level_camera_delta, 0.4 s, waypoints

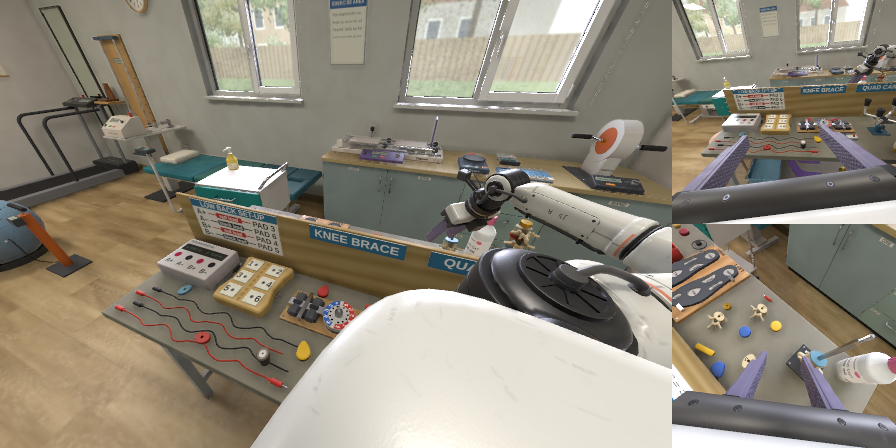R 328 422 562, -13 87 48, 96 -1 26, 62. L -319 276 29, 22 35 91, 98 -6 -21, 128. Base. Head -58 34. Camera 597, 0 56 83, 100 0 0

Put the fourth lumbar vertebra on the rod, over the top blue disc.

R462514497500448501500 L500500500 B500500500 E500500
